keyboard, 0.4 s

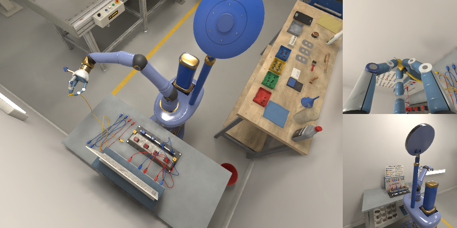R -516 863 472, -28 8 -96, 16 99 3, 13, tips 0 -14 146, 13 7 147, -13 7 147. Base. Camera 1315, 7 92 38, 100 -7 0

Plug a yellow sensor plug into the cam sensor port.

> a5 r94 w14 k8 e9 j2 x13
